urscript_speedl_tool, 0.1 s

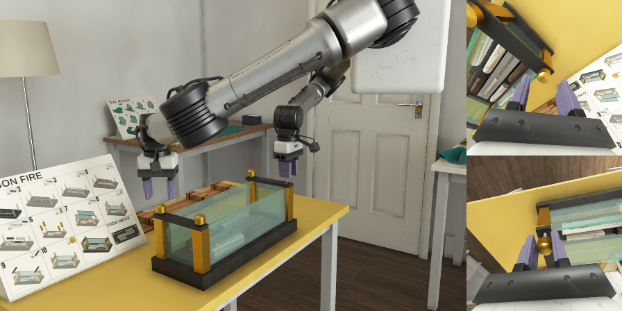R 163 370 1325, 0 100 0, -61 0 -79, 26. L -199 351 1085, 0 100 0, -100 0 6, 47. Base. Camera 1369, -1 23 97, 100 3 0

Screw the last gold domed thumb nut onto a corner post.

speedl(in_tool([0.000, 0.000, 0.000, 0.00, 0.00, 0.00]), a=5) # right
rq_move(254) # right
speedl(in_tool([0.000, 0.000, 0.000, 0.00, 0.00, 0.00]), a=5) # left
rq_move(128) # left
set_base([0.000, 0.000, 0.00])
